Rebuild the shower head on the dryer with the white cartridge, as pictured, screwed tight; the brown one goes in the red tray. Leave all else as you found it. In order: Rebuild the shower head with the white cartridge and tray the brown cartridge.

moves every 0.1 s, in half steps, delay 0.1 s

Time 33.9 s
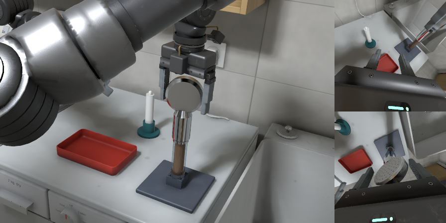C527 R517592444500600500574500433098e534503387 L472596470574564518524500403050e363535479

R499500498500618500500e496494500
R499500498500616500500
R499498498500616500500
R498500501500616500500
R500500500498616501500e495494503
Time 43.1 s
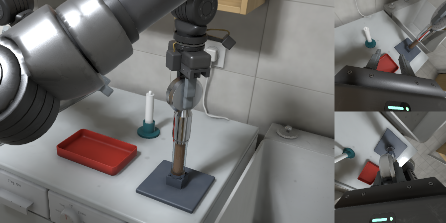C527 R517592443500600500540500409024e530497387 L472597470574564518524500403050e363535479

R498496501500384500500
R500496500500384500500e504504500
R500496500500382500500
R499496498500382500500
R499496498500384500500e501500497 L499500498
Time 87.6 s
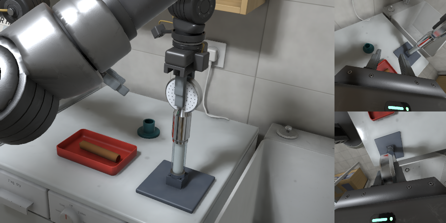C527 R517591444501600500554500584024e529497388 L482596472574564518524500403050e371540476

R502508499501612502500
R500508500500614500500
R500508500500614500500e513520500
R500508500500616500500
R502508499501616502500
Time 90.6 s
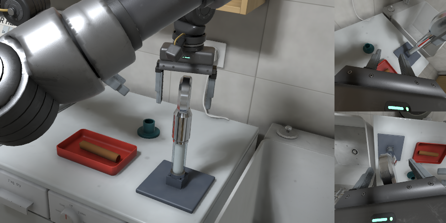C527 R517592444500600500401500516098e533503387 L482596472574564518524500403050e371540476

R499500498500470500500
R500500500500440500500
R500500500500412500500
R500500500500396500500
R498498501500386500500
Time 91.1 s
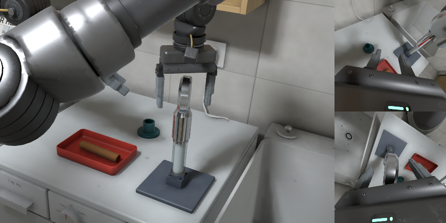C527 R517592443500600500405500469098e532501387 L482596472574564518524500403050e371540476

R500500500500384500500e495492498
R500500500500382500500
R500500500500384500500
R500498500500384500500
R499500498500382500500
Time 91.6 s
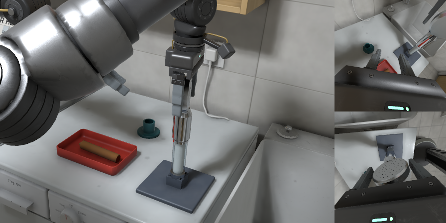C527 R517592444500600500468500405098e530498387 L482596472574564518524500403050e371540476

R497500499500382500500e494490501
R499500498500384500500e498496501
R500500500500384500500e506506499
R500500500500382500500
R500500500500384500500e497496499
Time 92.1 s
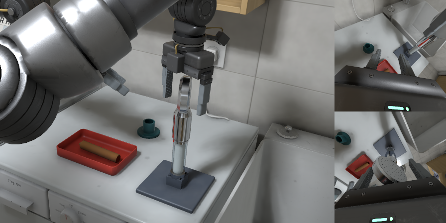C527 R517592443500600500574500433098e529496388 L482596472574564518524500403050e371540476

R500498500500384500500e504504498
R498498501500382500500
R500500500500384500500e500500500
R500500500500382500500
R500500500500382500500e505506497
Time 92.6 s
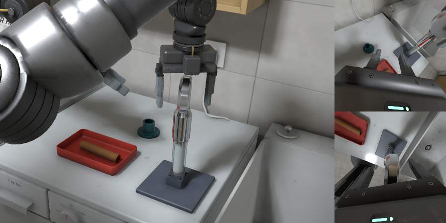C527 R517592443500600500595500530098e529496388 L482597472574564518524500403050e371540476

R500500500500384500500
R499500498500386500500
R500500500500400500500e496494500
R498500501500422500500e508512498
R500500500500454500500
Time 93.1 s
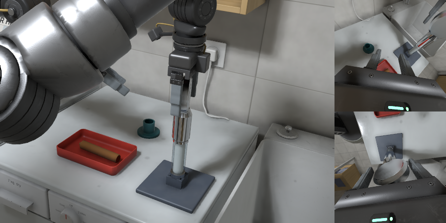C527 R517592443500600500529500596098e528495388 L482596472574564518524500403050e371540476

R500500500500482500500
hold
R497498499500500500474
hold
hold
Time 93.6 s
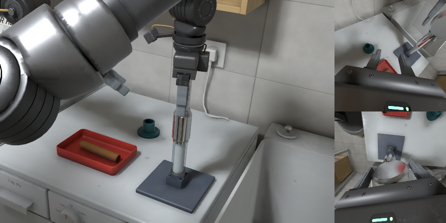C527 R517592443500600500516500599090e529497387 L482596472574564518524500403050e371540476

hold
hold
hold
R500500500500530500500
R500500500500562500500e509512500
R500502500500590500500
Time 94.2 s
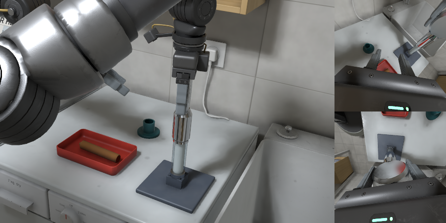C527 R517592444500600500523500597083e529497387 L482596472574564518524500403050e371540476

R500502500500606500500
R499502498500616500500
R499502498500616500500e511516499
R499502498500618500500
R500502500501618502500
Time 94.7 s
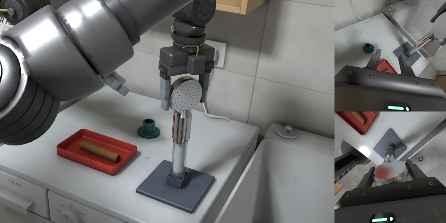C527 R517592444501600500591499541083e532500387 L482596472574564518524500403050e371540476

R500502500501618502500e509516500
R499502498500616500500
R499502498501618502500
R500502500501616502500
R498502501501616502500e499500503
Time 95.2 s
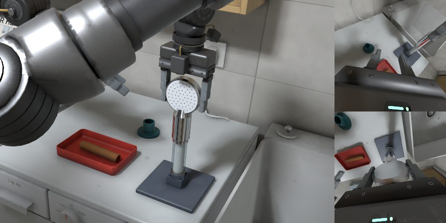C527 R517592443501600500580500441083e534503387 L482597472574564518524500403050e371540476

R498502501500616500500
R498502501500618500500
R498502501501616502500
R500502500501618502500e499500498
R500502500501616502500
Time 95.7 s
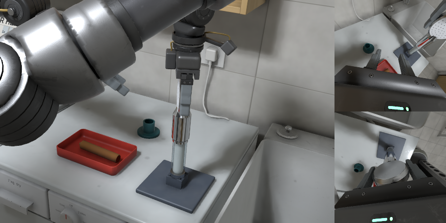C527 R517592443501600500489500401083e534504387 L482596472574564518524500403050e371540476

R498502501500616500500
R498502501500618500500
R498504501500618500500
R500504500501614502500e499496498
R500504500500598500500
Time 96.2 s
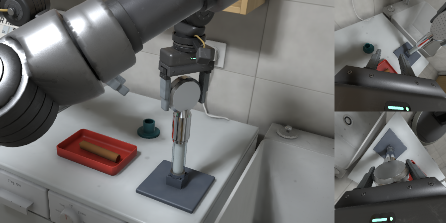C527 R517592443500600500408500460083e534504387 L482596472574564518524500403050e371540476

R501504502500578500515
R501502502500548500500
hold
hold
R499500498500494500500
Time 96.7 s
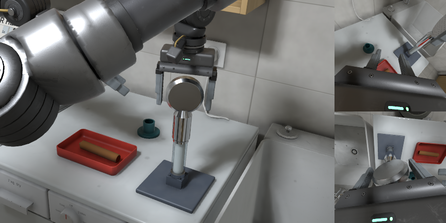C527 R517593444500600500401500516098e534504387 L482597472574564518524500403050e371540476

R497500499500470500500
R498500501500440500500
R498498501500412500500
R500498500500394500500e497494499
R499498498500386500500
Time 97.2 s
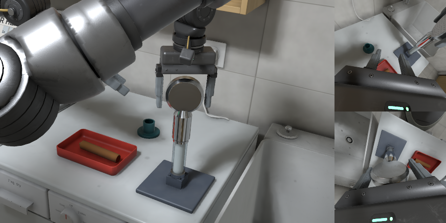C527 R517593444500600500402500478098e533502387 L482596472574564518524500403050e371540476

R500500500500382500500
R500500500500382500500
R500500500500382500500
R500500500500384500500e494490501
R500498500500384500500
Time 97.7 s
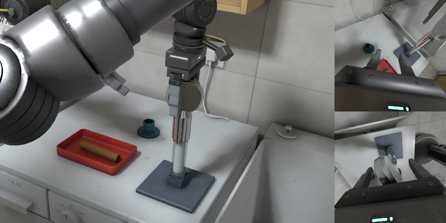C527 R517593443500600500460500408098e531499387 L482596472574564518524500403050e371540476

R500498500500384500500
R499500498502382499500
R497500499502382499500e493492499
R498498501500382500500e504506498
R500498500500384500500
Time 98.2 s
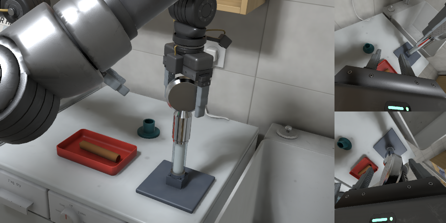C527 R517593443500600500567500426098e529496387 L482597472574564518524500403050e371540476

R502500499500382500500e500498500
R500500500500382500500e498496501
R498500501500384500500e504506500
R497500499500386500500
R500500500500382500460e496494500
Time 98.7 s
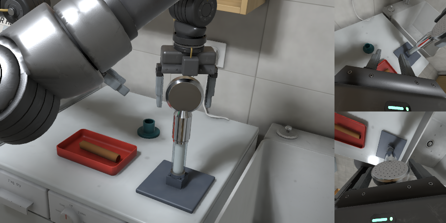C527 R517593444500600500598500520098e529497388 L482596472574564518524500403050e371540476

R500498500500382500460e500500500
R500498500500388500460e506508499
R500500500500402500460
R500500500500422500460
R499500498500452500460
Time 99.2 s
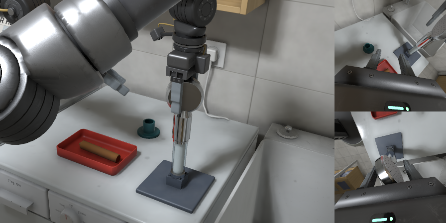C527 R517593444500600500536500593064e529497388 L482596472574564518524500403050e371540476

R499498498500482500465
R500500500
R500500500
hold
hold
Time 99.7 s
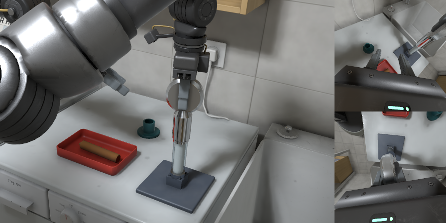C527 R517593443500600500516500599024e528496388 L482596472574564518524500403050e371540476

R500500500500530500500
R500500500500562500500e508512498
R499500498500590500500
R500500500500606500500
R500500500500614500500
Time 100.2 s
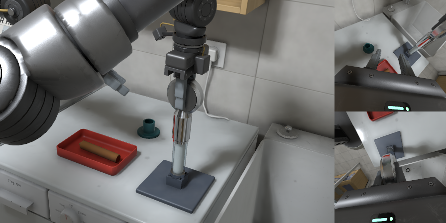C527 R517593444500600500551500586024e530497387 L482597472574564518524500403050e371540476

R499500498500618500500e512516501
R499500498500616500500
R499500498500618500500
R500500500500618500500
R497500499500618500500e507516501
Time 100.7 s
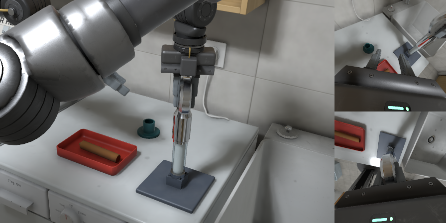C527 R517593443500600500600500500024e532500387 L482597472574564518524500403050e371540476

R498500501500618500500
R500502500500616500500
R500502500501616502500
R499502498501618502500e511516499
R497502499500618500500e503502501
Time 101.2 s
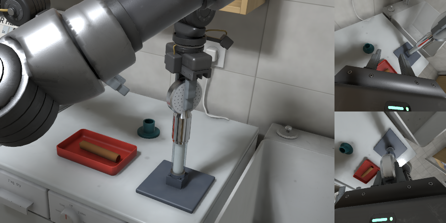C527 R517593443500600500541500409024e533503387 L482596472574564518524500403050e371540476

R498502501501618502500
R498502501501616502500
R498502501501618502500
R500502500501618502500e498500501
R500502500501618502500
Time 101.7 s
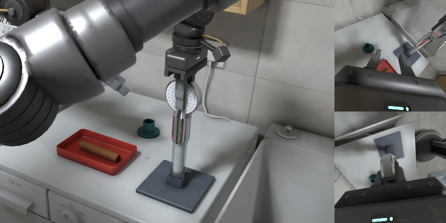C527 R517593443501600500441500419024e534504387 L482597472574564518524500403050e371540476

R498502501501618502500
R498502501500614500500
R499502503500600500500
R501502502501580502540
R500502500501546502540e499496498
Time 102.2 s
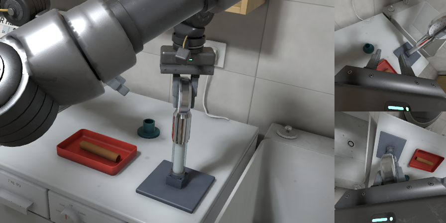C527 R517593443500600500400500502024e534505388 L482596472574564518524500403050e371540476

R500502500500518500540
R498502501500502500540
R498500501500500500540
R500498500502500499540
R500498500502500499529
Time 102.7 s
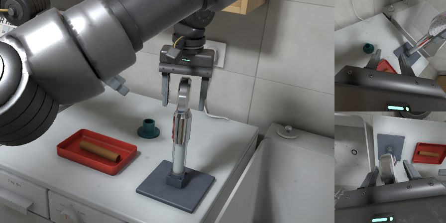C527 R517593444500600500401500516077e534504388 L482597472574564518524500403050e371540476

hold
R500500500
hold
R500500500500494500500
R499500498500470500500
R499498498500440500500
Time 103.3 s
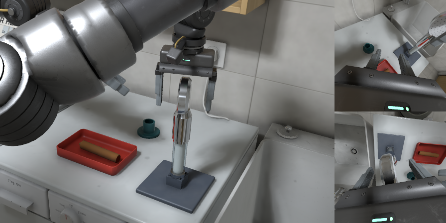C527 R517593444500600500401500513099e534504387 L482597472574564518524500403050e371540476

R500498500500412500500
R498500501500394500500e494492501
R500500500500386500500
R500500500500382500500
R500498500499384498500e493488504
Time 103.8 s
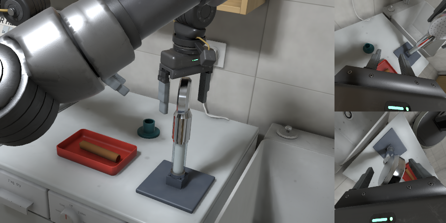C527 R517593444500600501426500433099e533502387 L482597472574564518524500403050e371540476

R497500499499384498500
R497500499500382500500
R500500500500382500500
R500498500500384500500
R500498500500384500500e492490502
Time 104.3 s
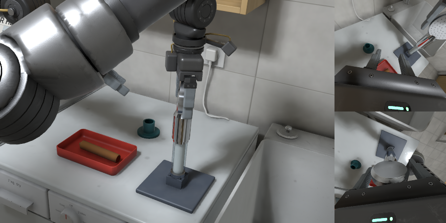C527 R517593443500600500510500401099e530498388 L482597472574564518524500403050e371540476

R500500500500384500500
R500500500500382500500e500500500
R499498498500384500500e504506498
R500498500500384500500
R500500500500382500500e496496500
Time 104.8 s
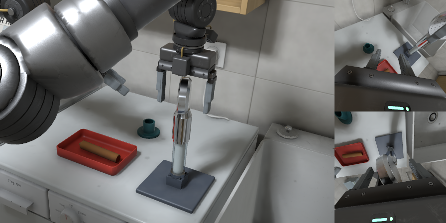C527 R517593443500600500595500468099e529497388 L482597472574564518524500403050e371540476

R498500501500382500500e504504500
R497500499500382500500
R500500500500384500500e497494499
R500500500500382500500e501502497
R500498500500388500500e505508497
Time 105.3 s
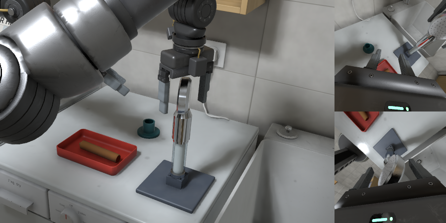C527 R517593443500600500575500567099e529496388 L482597472574564518524500403050e371540476

R500498500500402500500
R500500500500420500500
R499500498500452500500
hold
hold
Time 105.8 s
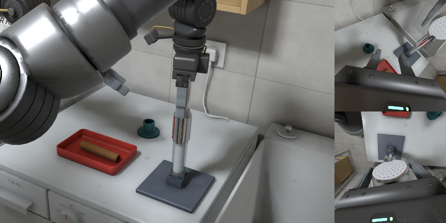C527 R517593443500600500516500599099e529496388 L482596472574564518524500403050e371540476

R500500500500500500474
hold
hold
hold
hold
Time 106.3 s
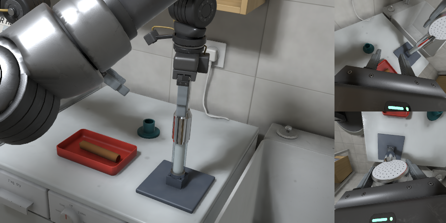C527 R517593443500600500516500599083e528496388 L482596472574564518524500403050e371540476

hold
R500500500500526500500
R500500500500554500500
R500500500500584500500e511514499
R500500500500604500500
R500500500500614500500
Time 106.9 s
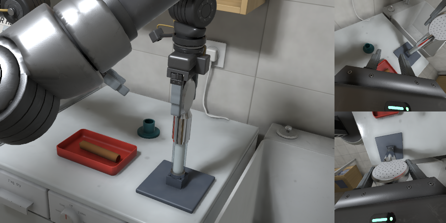C527 R517593443500600500548500588083e529497388 L482596472574564518524500403050e371540476

R499500498500616500500
R497500499500616500500e511516499
R497500499500618500500
R500500500500618500500
R500500500500618500500
